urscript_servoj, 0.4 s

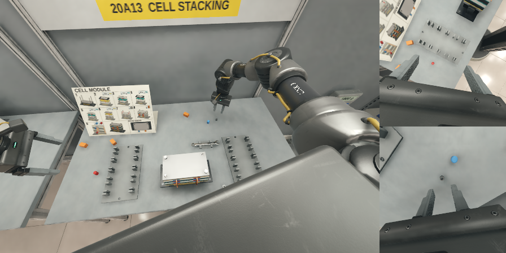R joints 84 30 -124 54 -56 17 -16, 616 -410 950, -1 0 -100, 70 72 -1, 37. L joints 113 64 -114 120 -61 15 58, 453 325 1172, 8 -38 -92, -100 0 -9, 100. Torso joints 915. Base. Camera 119 -26 1601, 55 -21 -81, -35 -94 0
servoj([1.4705, 0.5277, -2.1721, 0.9373, -0.9818, 0.2926, -0.2749]) # right
rq_move(169) # right
servoj([1.9760, 1.1207, -1.9953, 2.0987, -1.0576, 0.2657, 1.0061]) # left
rq_move(24) # left
set_torso([0.915])
set_base([0.000, 0.000, 0.0000])

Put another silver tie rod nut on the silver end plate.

servoj([1.3918, 0.4919, -2.1793, 0.8384, -0.9331, 0.3105, -0.2924]) # right
servoj([1.9756, 1.1213, -1.9957, 2.0973, -1.0573, 0.2663, 1.0042]) # left
set_base([0.000, 0.000, 0.0006])
